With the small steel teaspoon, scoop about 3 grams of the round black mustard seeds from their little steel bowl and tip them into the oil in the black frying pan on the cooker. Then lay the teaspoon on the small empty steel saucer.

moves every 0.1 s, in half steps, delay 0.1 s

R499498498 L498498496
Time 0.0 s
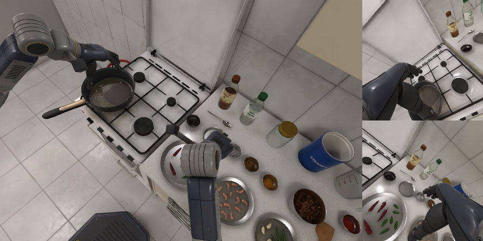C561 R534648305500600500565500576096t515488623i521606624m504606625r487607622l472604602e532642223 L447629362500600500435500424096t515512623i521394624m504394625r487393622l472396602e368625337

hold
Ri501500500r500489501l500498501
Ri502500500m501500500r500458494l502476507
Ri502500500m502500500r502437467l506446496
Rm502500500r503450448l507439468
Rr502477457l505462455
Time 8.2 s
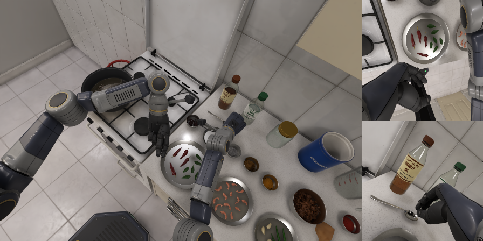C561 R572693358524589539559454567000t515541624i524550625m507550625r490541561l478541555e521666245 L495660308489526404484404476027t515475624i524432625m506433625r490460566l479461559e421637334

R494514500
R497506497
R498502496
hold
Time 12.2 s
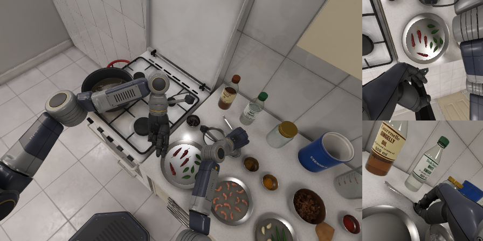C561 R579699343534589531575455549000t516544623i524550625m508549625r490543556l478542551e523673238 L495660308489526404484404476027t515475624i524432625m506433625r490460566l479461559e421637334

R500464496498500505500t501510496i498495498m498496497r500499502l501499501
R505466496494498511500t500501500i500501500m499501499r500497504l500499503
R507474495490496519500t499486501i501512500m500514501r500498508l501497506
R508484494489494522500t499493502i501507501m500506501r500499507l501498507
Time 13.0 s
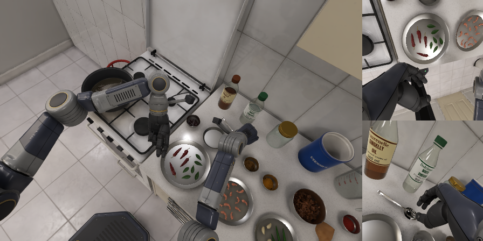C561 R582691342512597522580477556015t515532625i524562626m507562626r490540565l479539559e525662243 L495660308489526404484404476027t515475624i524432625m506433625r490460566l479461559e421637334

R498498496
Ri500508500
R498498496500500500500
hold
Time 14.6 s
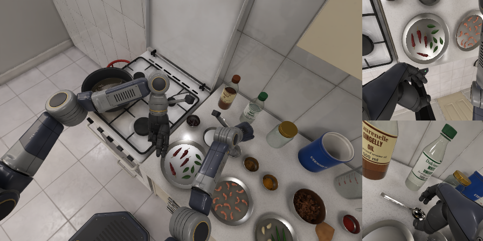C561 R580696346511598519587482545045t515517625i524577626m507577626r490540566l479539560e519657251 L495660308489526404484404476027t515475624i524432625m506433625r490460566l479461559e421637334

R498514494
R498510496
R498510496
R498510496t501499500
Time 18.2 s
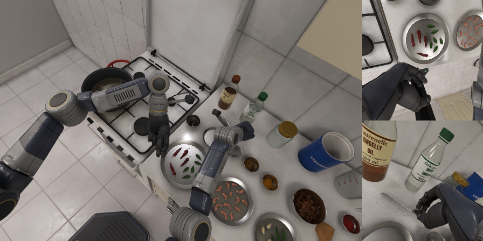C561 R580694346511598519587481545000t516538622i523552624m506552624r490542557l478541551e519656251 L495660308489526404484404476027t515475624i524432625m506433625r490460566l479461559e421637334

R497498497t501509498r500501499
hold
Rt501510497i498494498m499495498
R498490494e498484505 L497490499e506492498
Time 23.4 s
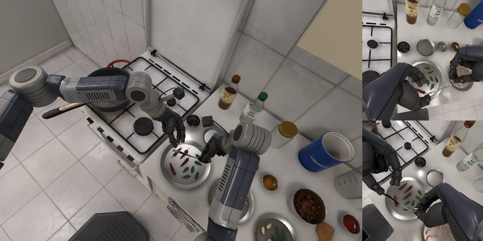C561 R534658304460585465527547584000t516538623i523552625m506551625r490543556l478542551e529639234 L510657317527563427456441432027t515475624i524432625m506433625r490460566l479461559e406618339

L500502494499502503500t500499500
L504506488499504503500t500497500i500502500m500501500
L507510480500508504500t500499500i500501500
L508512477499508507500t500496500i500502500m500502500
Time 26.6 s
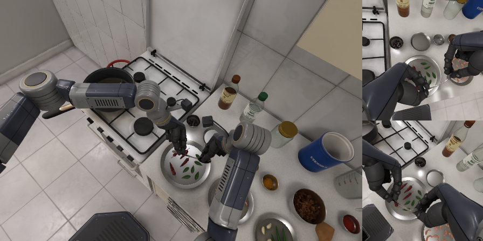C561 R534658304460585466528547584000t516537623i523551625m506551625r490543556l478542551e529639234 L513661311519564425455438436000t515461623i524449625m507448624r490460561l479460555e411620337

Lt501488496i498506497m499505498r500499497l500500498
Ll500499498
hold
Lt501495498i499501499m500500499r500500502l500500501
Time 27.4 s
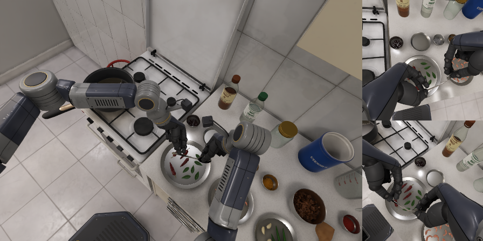C561 R534658304460585465527547584000t516537623i523551625m506551625r490543556l478542551e529639234 L513661311519564425455438436004t515462623i524443626m506443624r491460562l479461555e411620337

Lr500500502l500500502
Li499499499
Lr499500502
hold
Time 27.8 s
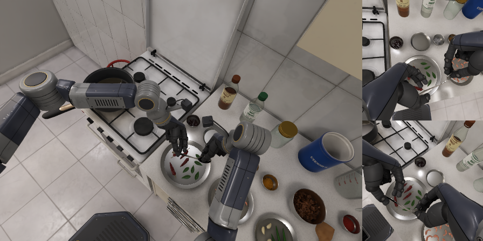C561 R534658304460585466528547584000t516537623i523551625m506551625r490543556l478542551e529639234 L513661311519564425455438436021t515471624i523436625m506436626r491460564l479461559e411620337

hold
L497500497498500501500
L497502493496498502500
L496504491495498504500
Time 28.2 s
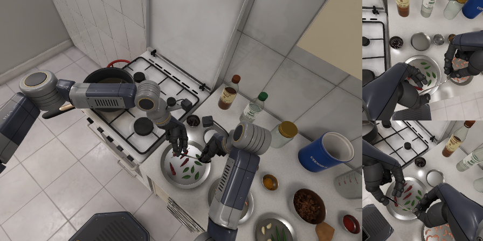C561 R534658304460585466528547584000t516537623i523551625m506551625r490543556l478542551e529639234 L513661311519563425455438436021t515471624i523436625m506436626r490460566l479461560e411620337

L495504489495498504500
L498504490497498503500
L497504493497500503500
hold
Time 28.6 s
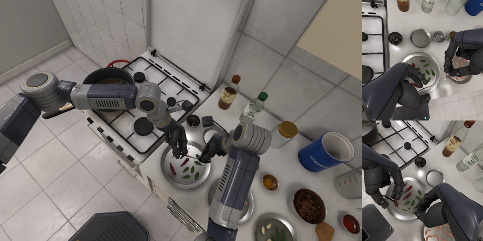C561 R534658304460585466528547584000t516537623i523551625m506551625r490543556l478542551e529639234 L512662309519561423458434437021t515471624i523436625m506436626r490460566l479461560e412621337

hold
hold
L499498498503502501500
L500498500503506503500
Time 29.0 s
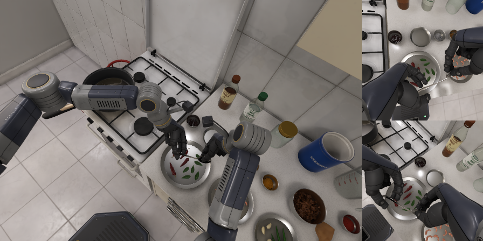C561 R534658304460585466528547584000t516537623i523551625m506551625r490543556l478542551e529639234 L512663309518561423458433438021t515471624i523436625m506436626r490460566l479461560e412621337

L503498501505508507500
L504496500506510509500
L502496499506512508500
L500498500505512507500e529484490
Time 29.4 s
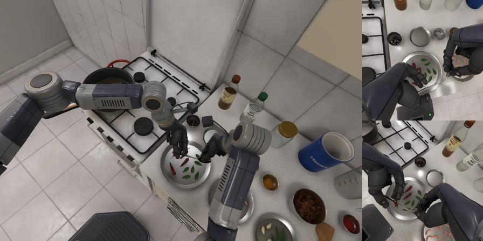C561 R534658304460585466528547584000t516537623i523551625m506551625r490543556l478542551e529639234 L513663309509564424458433439021t515471624i523436625m506436626r490460566l479461560e418618335

L500498500502510506500
L500498500502506504500
L500498500
hold
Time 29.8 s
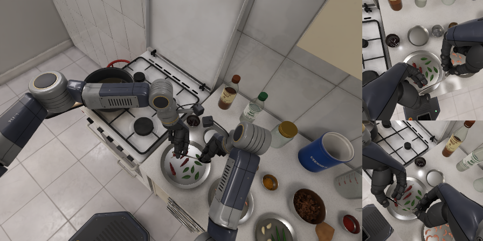C561 R534658304460585466528547584000t516538623i523551625m506551625r490543556l478542551e529639234 L513662309502566425456433440021t515471624i523436625m506436626r490460566l479461560e421617334

hold
Lt500496500i500503500m500505500
Lt500495500i500504500
Lt500495500i500504500m500506500
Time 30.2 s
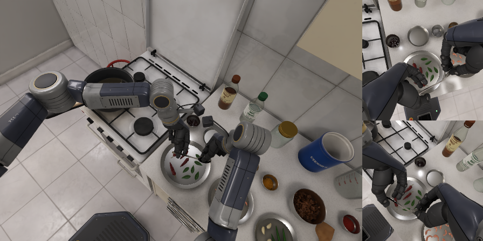C561 R534658304460585466528547584000t516538623i523551625m506551625r490543556l478542551e529639234 L513662310502566425456433440019t515471624i523436625m506437626r490460566l479461560e421616334

Lt500495500i500505500m500506500
Lt500496500i500505500m500506500
Lt500496500i500505500m500506500
Lt500495500i500505500m500505500
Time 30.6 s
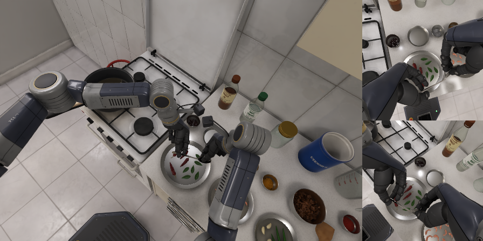C561 R534658304460585466528547584000t516538623i523551625m506551625r490543556l478542551e529639234 L513662310502566425456433440006t515464624i524442625m506445626r490460566l479461560e421616334

Lt500495500i500505500
Lt500499500i500502500m500502499
Lt500493497i499502499m500505497l500500499
Rt501511496i498490496 Lt501487495i499504498m500508496r500499497l501500497
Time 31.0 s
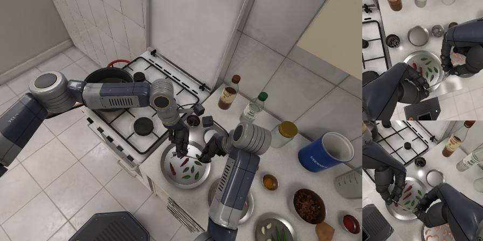C561 R534658304460585466528547584000t516538623i523551625m506551625r490543556l478542551e529639234 L513662310502566425456433440000t515462625i524447626m506447627r490460566l479461560e421616334

Lt502483493i499505497m499508495r500500497
Lt502485494m499508495r500500497
Lt501484494i499505498m499509495r500500497l501500497
hold
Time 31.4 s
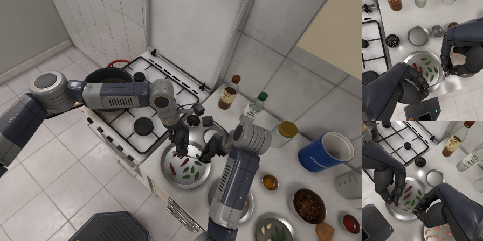C561 R534658304460585466528547584000t516537623i524551626m506551625r490543556l478542551e529639234 L513662310502566425456433440000t515461624i524448624m506448625r490460562l479461557e421616334

Rt501512496 Lr500500497
Ri497490495 Lr500499497l500500498
Rt501513496
Rt501513495
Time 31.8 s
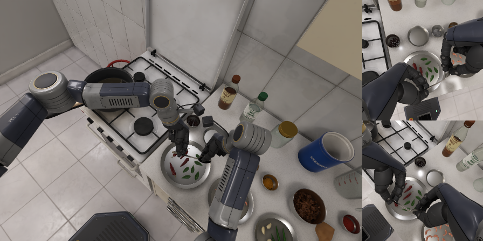C561 R534658304460585466528547584000t516537623i523551625m506551625r490543556l478542551e529639234 L513662310502566425456433440000t515461624i524448625m507448625r490460559l479461554e421616334

Rt501510497i498492497 Lr500499498l500499498
Rt500503499i499497499m500499499
Rt500499500i500501500m500501500
Rt500497500i500502500m500502500 Lt502485495r500499499l500499499
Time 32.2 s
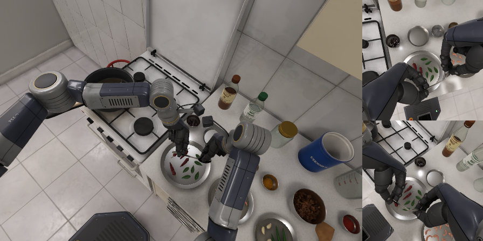C561 R534658304460585465528547584000t516537624i523552626m507551625r490543556l478542551e529639234 L513662310502566425456433440000t515461624i524448625m507448625r490459557l478460552e421616334

Rt500496500i500503500m500503500
Rt500496500i500504500m500504500
Rt500488500i500515500m500515500r500498504l500498504 Lr499499499l500499500
Rt499485501i500518500m500518500r500499503l500499503
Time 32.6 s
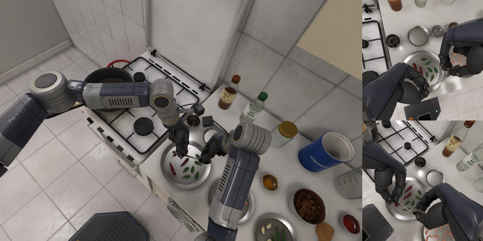C561 R534658304460585466527547584007t516533624i523555626m507555625r490543556l478542551e529639234 L513662310502566425456433440000t516460624i524447625m507448625r490458556l478459551e421616334

Rt499490501r500498507l501498506
Rr500499504l501500503
Rl500500503
Rr500500502l500500502
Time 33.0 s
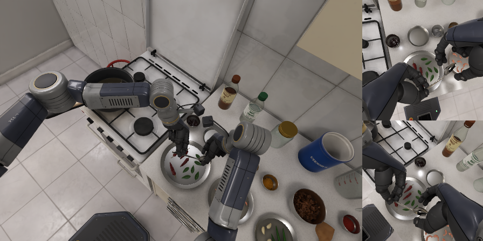C561 R534658304460585466527547584037t515521625i523572626m507572625r490540562l479540556e529639234 L513662310502566425456433440000t516460624i524447625m507449625r490457556l478458551e421616334

hold
Rr500500502
Rr500500502l500500501
hold
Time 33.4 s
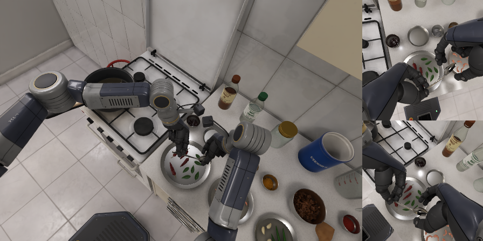C561 R534658304460585466528547584037t515521625i523573626m507573625r490540564l478540558e529639234 L513662310502566425456433440000t516460624i524447625m507449625r490457556l478458551e421616334

hold
R500494500t500499500i500501500m500501500 Lt500487495m498507497
R503486503t500496500i500504500m500504500l501499501 Lt500488496
R507476508 Lt500489496i499505498
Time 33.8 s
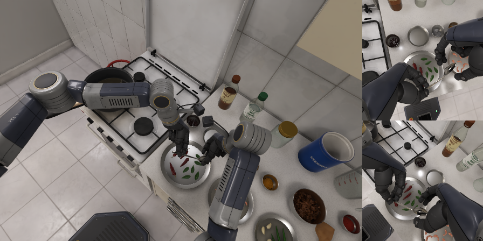C561 R534658305460585466528547584038t515521625i523573626m507573625r490540566l478540559e529638234 L513662310502566425456433440000t516460624i524447625m507449625r490457556l478458551e421616334

R512468513 Lm500506497
R513464516500502500500t500496500i500504500m500504500 Lt500489496
R512466519504504498500i500503500 L497498497t500490496
R508478525508512499500t500494500i500505500m500505500 L492496497499498503500
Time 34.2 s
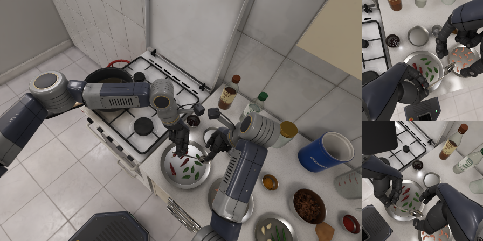C561 R537651308459585466528547584048t515516625i523578626m507578625r490540566l479539560e529630239 L513662310502566425456433440000t516461624i524446625m506449625r490457556l478458551e421616334

R503492533513520499500t500497500i500503500m500503500 L487496499495494504500m500505498
R498508542519528499500t500495500i500505500m500505500 L478494498489488505500
R493520546523534497500i500503500 L467490498483484507500
R489526548523536499500t500495500i500505500m500505500 L456488498477478512500
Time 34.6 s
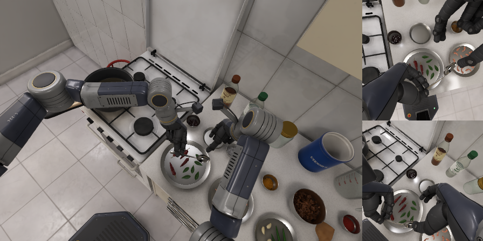C561 R538650316456588480540539583056t515511625i524582626m507582625r490540566l479539560e528632239 L511662309504563422461429441000t516461624i524447625m507449626r490457556l478458551e418617335

R488526550523536499500 L450486499473474513500
R487526548523536499500t500496500i500504500m500504500 L449484497473472513500
R487526547523536499500t500495500i500504500m500504500 L451486496473474513500e455506512
R487528547523536499500 L451486496473476513500e456510509
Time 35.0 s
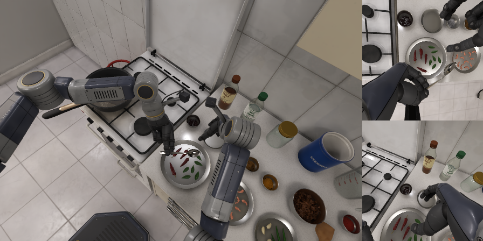C561 R536656328455589508563525574066t515507625i524588626m507588625r490540566l479539560e525642238 L501658309515548414479416450000t516461624i524447625m507449626r490457556l478458551e408620338

R487528548525536498500t500495500i500504500m500504500 L452486498475474512500e451518507
R488528550525536498500 L453486496475474512500e450516505
R486530551523538499500t500496500i500504500m500504500 L453486496475476512500
R484530552523538499500 L453486496475476512500t500490497i499504499m499506497
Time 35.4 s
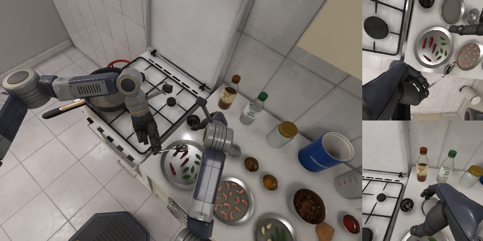C561 R534663342463584539583511554078t515500625i524593626m507593625r490540566l479539560e518654238 L490654308531530410499405468000t516461624i524447625m507449626r490457556l478458551e393623340

R486530549525538498500t500497500i500504500m499504500 L452486494473474513500
R487530547523536499500 L452486494473474513500
R488532544521532498500t500498500i500503500m500503500 L452486494475476512500m499505497
R489534532517524499500i500501500 L450486494475474512500
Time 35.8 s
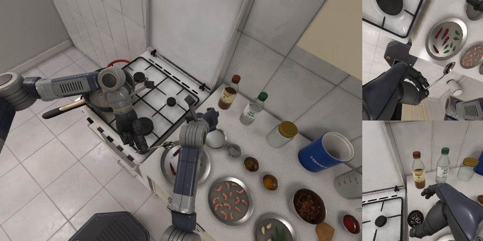C561 R532669353476577560594503533085t514497625i524597626m506596625r490540566l479539560e511658240 L481651308545518412511402486000t516461624i524446626m506449626r490457556l478458551e384627340

R492538518511516500500e483508507 L450486494473474513500e438512486
R499538507506510500500 L456486492475478512500
R503536501 L467488492480482510500
R501528497 L478492494488488507500
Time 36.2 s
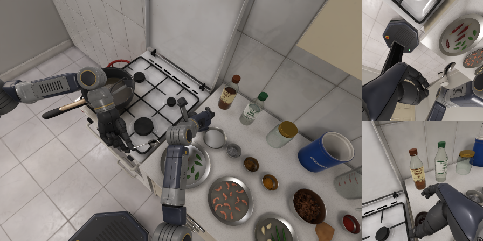C561 R531677360486571569598500520087t514496625i524598626m507598625r490540566l479539560e507661242 L471648307560506420522403509000t516461624i524446626m506449626r490457556l478458551e370630337

R500516496 L487496495493492505500
R500506496 L494496496
hold
hold
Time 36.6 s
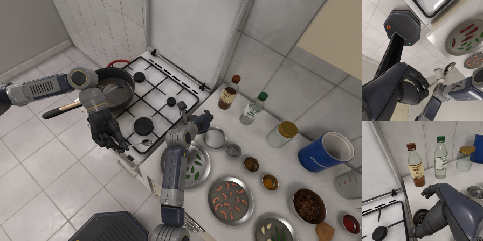C561 R531682360486571569598500520087t514496625i524598626m507598625r490540566l479539560e506662241 L468647307566503425524405517000t516461624i524446626m506449626r490457556l478458551e365631335

L501500497
Lt499491497i498505498
hold
R501496497
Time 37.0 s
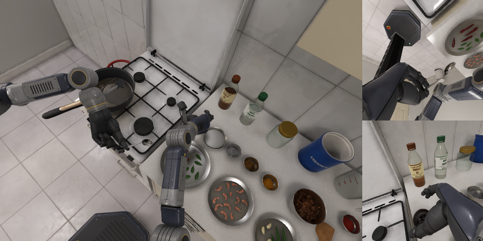C561 R531682360486571569598500520087t514496625i524598626m507598625r490540566l479539560e506662241 L468647307565503425524405517000t516461624i524446625m506449625r490457556l478458551e365631335

L502500495
R501498497
hold
hold
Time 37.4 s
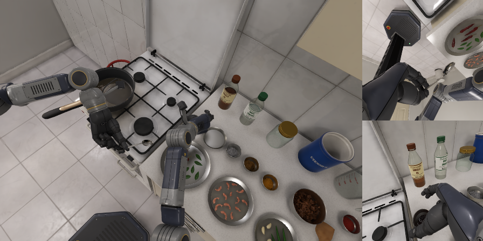C561 R531682360486571569598500520087t514496625i524598626m507598625r490540566l479539560e506662241 L468647307565503424524405517000t516461624i523446625m506449625r490457556l478458551e365631335

R501504497
R499510498
R498522496
R498530496
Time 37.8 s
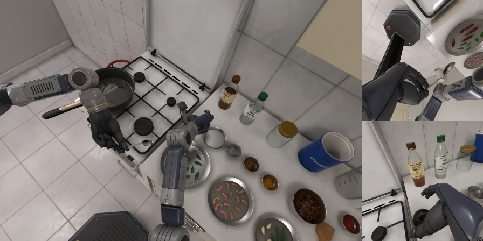C561 R531683360486571569598500520087t514496625i524598626m507598625r490540566l479539560e505662241 L468647307565503424524405517000t516461624i523446625m506449625r490457556l478458551e365631335

R498532496
R498532496
R498530496
R498526496
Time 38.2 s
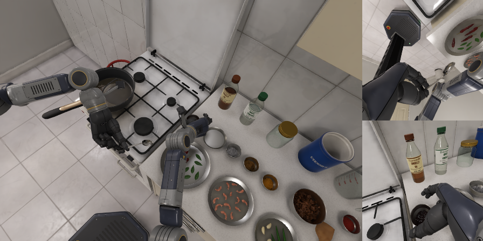C561 R531690360486571569598500520087t514496625i524598626m507598625r490540566l479539560e504664241 L468647307565503424524405517000t516461624i523446625m506449625r490457556l478458551e365631335

R499522498
R501518497
R500514496
R500508496
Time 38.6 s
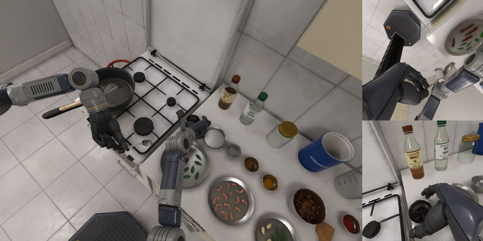C561 R531696360486571569598500520087t514496625i524598626m507598625r490540566l479539560e503665241 L468647307565503424524404517000t516461624i523446625m506449625r490457556l478458551e365631335

Lt498491497m500504498
hold
R499498498t501503500i500497500m500496500
Rt501504500i500496500m500495500
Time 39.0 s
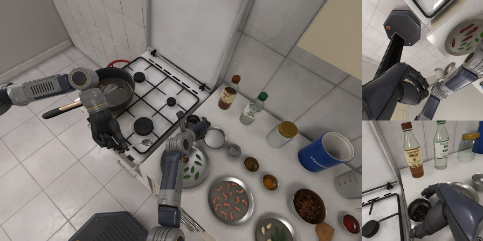C561 R531697360486571569598500520087t514496625i524598626m507598625r490540566l479539560e503665240 L468647307565503424524404517000t515461624i523446625m506449626r490457556l478458551e365631335

Rm500495500
Rt500503500i500497500m500495500
Rt500503500i500496500m500495500
Rt500503500m500495500
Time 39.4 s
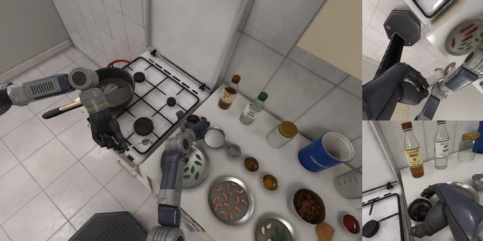C561 R531697360486571569598500520078t515500625i524593626m506592625r490540566l479539560e502665241 L468647307565503424524405517000t515461624i523446625m506449626r490457556l478458551e365631335

Rt500503500i500497500m500495500
Rt500503500i500496500m500495500
Rt500503500m500495500
Rt500503500i500497500m500495500
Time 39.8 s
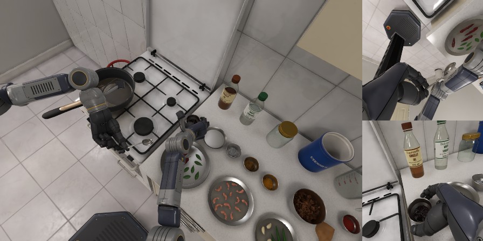C561 R531697360486571569598500520069t515504625i524589626m506586625r490540566l479539560e502665241 L468647307565503424524405517000t515461624i523446625m506449626r490457556l478458551e365631335

Rt500503500i500496500m500495500
Rt500503500m500495500
Rt500499500i500496500m500499500
Ri500496500
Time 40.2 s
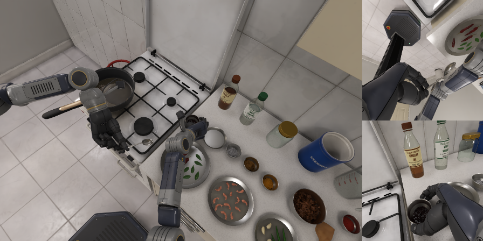C561 R531697360486571569598500520061t515506625i524584626m506581625r490540566l479539560e502665241 L468647307565503424524405517000t515461624i523446625m506449626r490457556l478458551e365631335

Ri500496500m500501500
Rt500499500i500495500
Ri500499500
Rt500509500i500497499m500495499r500500499l500500499
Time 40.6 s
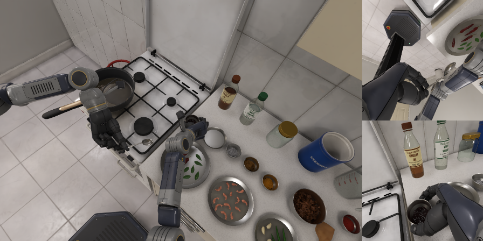C561 R531697360486571569598500520061t515505625i524580626m506581626r490540566l479539560e502665241 L468647307565503424524405517000t515461624i523446625m506449626r490457556l478458551e365631335

Rt501520499i499493499m500490498r500500497l500500497
Rt501527497i499489498m500488497l501500497
Rt501524497i499488498r500500497
Rt501525497i499486498m499486497r500500497l501501497
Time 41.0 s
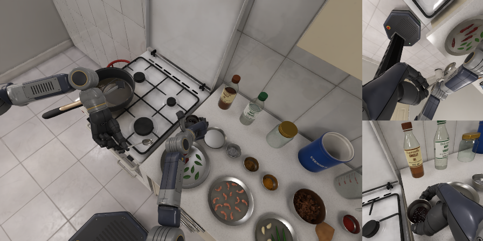C561 R531697360486571569598500520057t515508625i523580625m506579625r490540563l479539557e502665241 L468647307565503424524405517000t515461624i523446625m506449626r490457556l478458551e365631335

hold
Rt502525497r500500497l500500498
Rm500487497r500500497l500500498
hold
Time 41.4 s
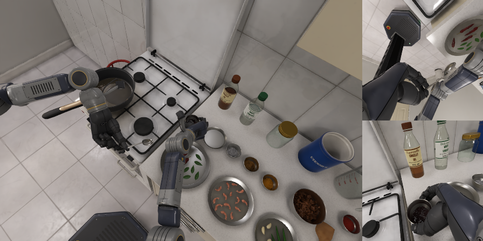C561 R531697360486571569598500520056t515508625i524579625m506578625r491540560l479539554e502665241 L468647307565503424524404517000t515461624i523446625m506449626r490457556l478458551e365631335

hold
R500494496t501526497r499501498l500501498
R500488496
R501478497
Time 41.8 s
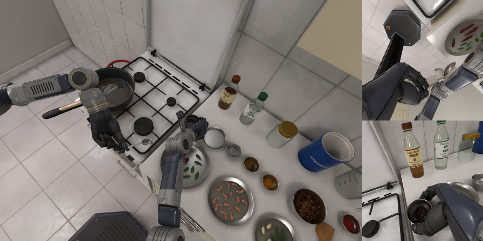C561 R531697360486571569598500520056t515508625i524579625m506578625r490540558l479540553e503665240 L468647307565503424524405517000t515461624i523446625m506449626r490457556l478458551e365631335

R499468498r500502499l500501499
R498456496e514488503
R500446496
R500436494501500497500
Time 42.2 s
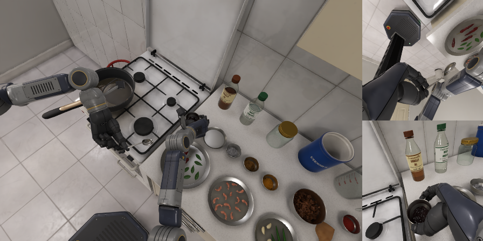C561 R531690360486571569598500520056t515508625i524579625m506578625r490542556l478541551e504664241 L468647307565503424524405517000t515461624i523446625m506449626r490457556l478458551e365631335

R500430489502498495500
R496436476502494488500
R494446459502490480500
R495456441506486472500
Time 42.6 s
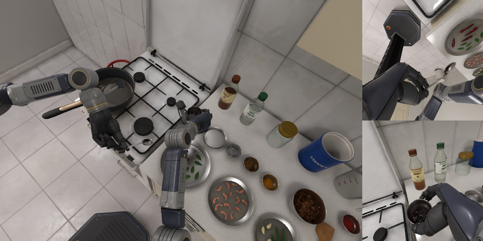C561 R530676357488571570597495522056t515508625i524579625m506578625r490542556l478541551e507663239 L468647307565503424524405517000t515461624i523446625m506449626r490457556l478458551e365631335

R495462431507482465500e512540428
R491468426508480462500e507540422
R491468426507480460500
R492470428508482462500
